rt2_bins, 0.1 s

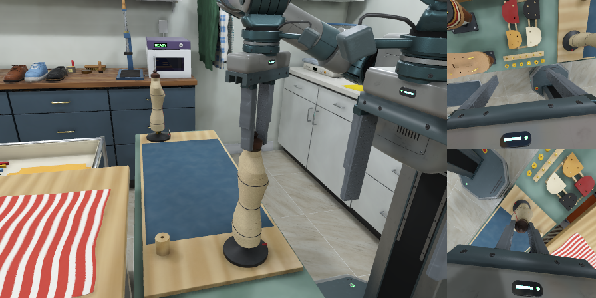R 530 64 288, 0 0 -100, 85 53 0, 34. L 474 353 298, 0 0 -100, 0 -100 0, 128. Base. Camera 741 579 509, -25 -88 -40, -96 26 3

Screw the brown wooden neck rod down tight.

0 128 128 128 128 128 111 206 128 128 128 128 128 128 0 128 128 128
